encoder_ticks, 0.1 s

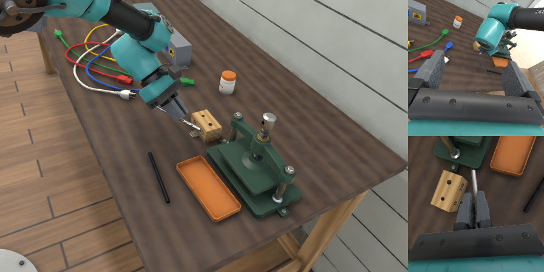R joints -10 53 78 101 -64 119, 736 -203 90, 37 -64 -68, -89 -45 -6, 7. L joints -36 21 143 23 -58 172, 494 42 265, 92 -34 -18, -27 -91 31, 94. Camera 389 -752 614, 46 58 -67, 84 -54 11
1933,2651,2936,3195,1322,3406,7,1642,2291,3673,2307,1383,4009,94

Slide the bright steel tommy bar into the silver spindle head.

1956,2590,2992,3194,1433,3406,0,1642,2291,3673,2308,1383,4009,94
